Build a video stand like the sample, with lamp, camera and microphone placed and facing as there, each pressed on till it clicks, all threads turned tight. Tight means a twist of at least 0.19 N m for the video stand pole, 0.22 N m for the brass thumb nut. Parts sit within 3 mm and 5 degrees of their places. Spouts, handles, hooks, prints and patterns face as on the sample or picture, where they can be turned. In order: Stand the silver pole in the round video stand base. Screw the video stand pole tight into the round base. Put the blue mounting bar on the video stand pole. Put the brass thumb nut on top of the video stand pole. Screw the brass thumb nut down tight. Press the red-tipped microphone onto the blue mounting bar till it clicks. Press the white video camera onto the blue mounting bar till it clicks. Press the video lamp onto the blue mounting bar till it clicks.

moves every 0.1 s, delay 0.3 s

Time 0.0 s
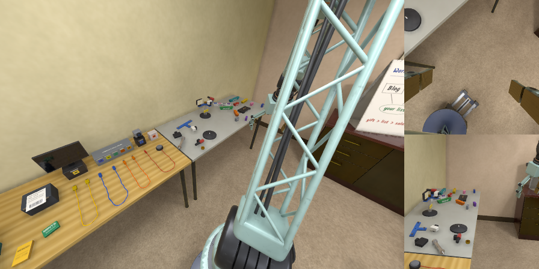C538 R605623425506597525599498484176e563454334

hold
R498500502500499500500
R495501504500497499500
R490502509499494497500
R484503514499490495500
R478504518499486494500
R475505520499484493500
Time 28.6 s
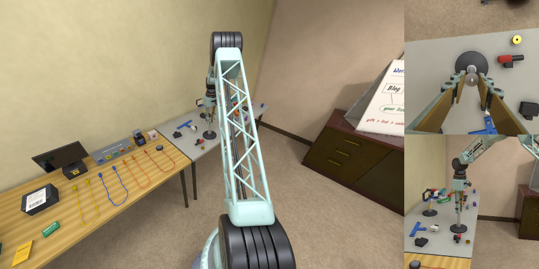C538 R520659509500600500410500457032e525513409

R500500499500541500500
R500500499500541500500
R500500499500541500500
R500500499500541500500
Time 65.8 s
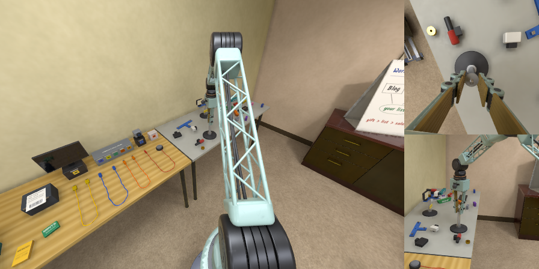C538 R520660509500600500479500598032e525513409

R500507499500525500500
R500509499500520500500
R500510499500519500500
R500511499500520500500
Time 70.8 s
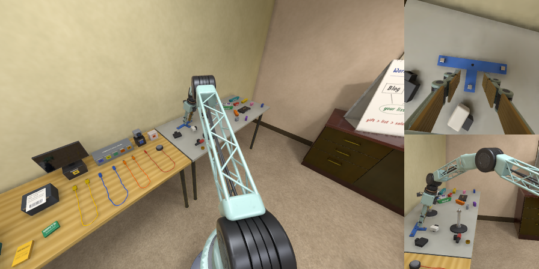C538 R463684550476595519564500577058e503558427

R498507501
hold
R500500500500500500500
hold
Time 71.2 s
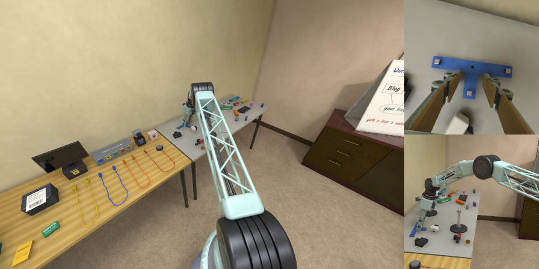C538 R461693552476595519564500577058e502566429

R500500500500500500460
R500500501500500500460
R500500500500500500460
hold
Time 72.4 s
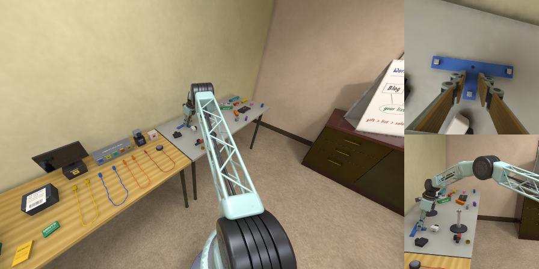C538 R461693552476595519564500577031e502567429

R503485501501496499500
R505482502502492498500
R508480502502488497500
R510481502502485496500
R512482503502483495500
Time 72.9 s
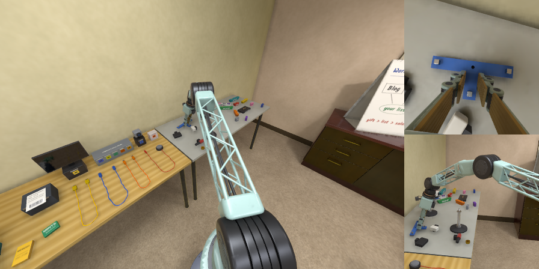C538 R461690552477595519562499579031e502565428

R513482503503482495500
R513483502503482495500
R513483501503483495500
R513483501502483494500
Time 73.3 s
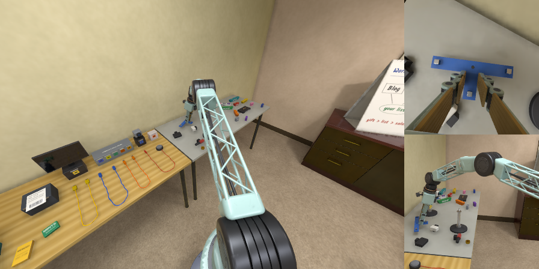C538 R465682553478596518543493590031e504562428

R514483501502482494500
R514484500502482495500
R514484499502482495500
R514484499501482495500
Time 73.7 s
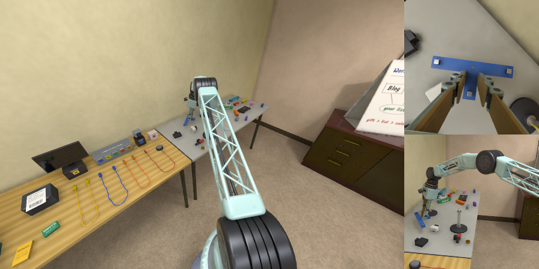C538 R471674554481597517516486598031e506560428

R515484499501482495500
R516484498501482495500
R516484497500482495500
R515484496500482494500
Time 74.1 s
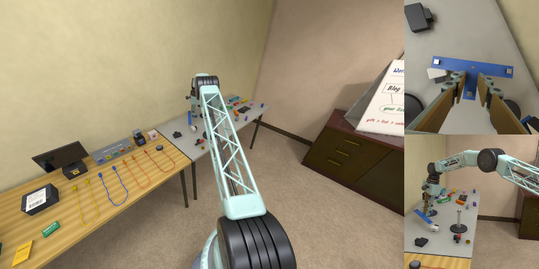C538 R477668554484597515491483598031e508558428

R515485495500482495500
R515485494499482495500
R516486494499482495500
R516488493498482495500
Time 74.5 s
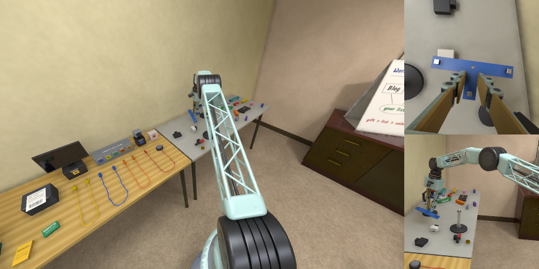C538 R484661553488598512459484590031e510555427

R516486492498482495500
R516487491498482496500
R516487490497482496500
R517488489497482496500
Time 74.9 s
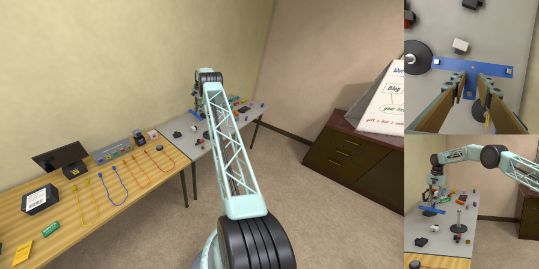C538 R491654550492599509435488575031e512553427

R516490488496482496500
R516491487496482496500
R515492486495482496500
R514492485495482497500
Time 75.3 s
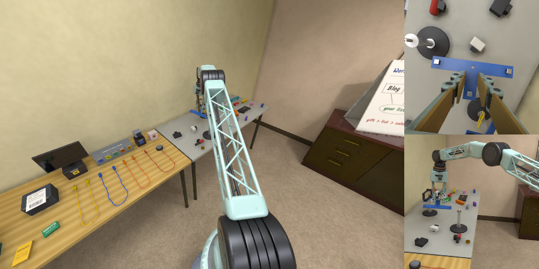C538 R498649546496600504416494554031e515549426

R513493484494482497500
R513494483493482497500
R512496482493482497500
R511497481493482498500
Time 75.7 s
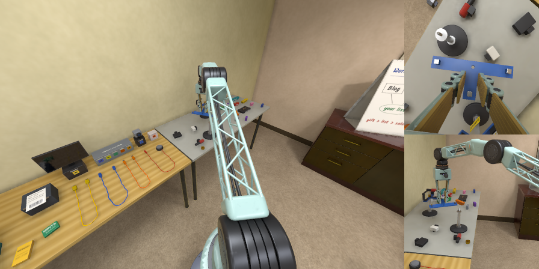C538 R505646540500600498404501529031e516546425

R510498481492483499500
R510500481491483499500
R509501480491483499500
R507502480491483499500
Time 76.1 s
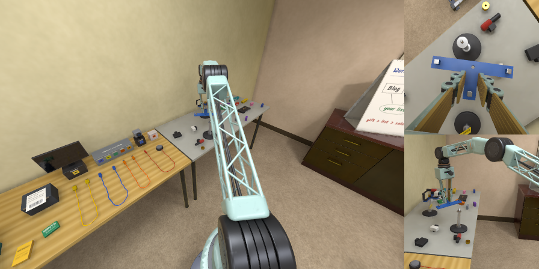C538 R510643533505599491400505501031e517544424

R505503480491483500500
R504503483492485500500
R503503485493488500500
R502503489494491500500
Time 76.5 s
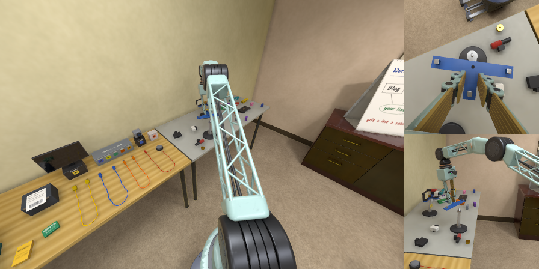C538 R514644524510598481404505474031e517543424

R501502493496494500500
R500500497
hold
hold
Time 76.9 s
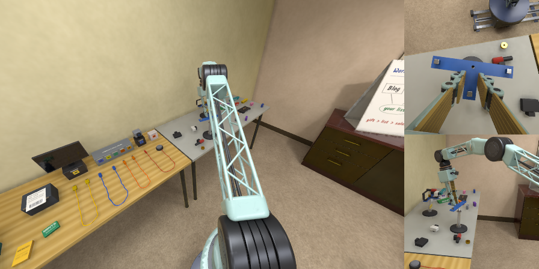C538 R516645518514596474410501456031e516544424

R500506500
R500511500
R500511500
R500507500
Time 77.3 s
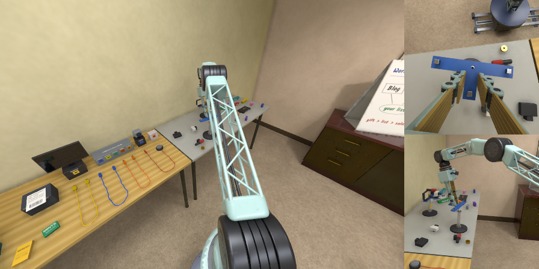C538 R516645517514595473411500454031e516544424

R500506500
R500507500
R500507500
R500507500
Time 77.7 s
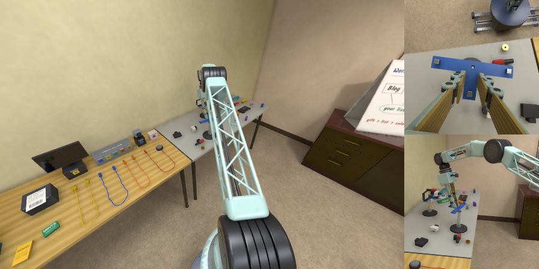C538 R516649517514595473411500454031e516546425

R500508500
R500508500
hold
hold
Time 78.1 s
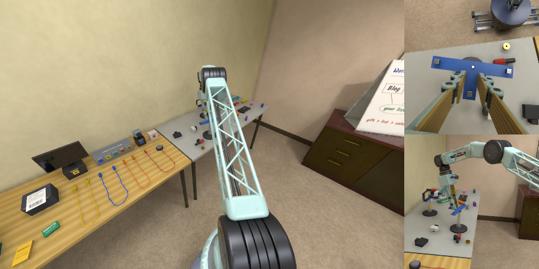C538 R516653517514595473411500454031e516547425

R500501500500500500519
hold
hold
hold
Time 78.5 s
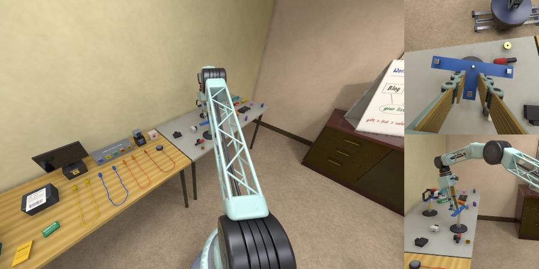C538 R516655517514595473411500454031e516548426

hold
hold
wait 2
R500499500
R500495500
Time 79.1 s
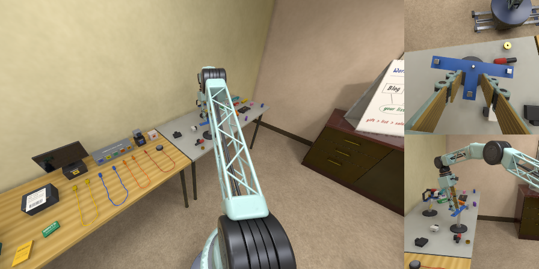C538 R516655517514595473411500454050e516548426

R500491500
R499483499
R499477496
R497476488
R495482479501500500507
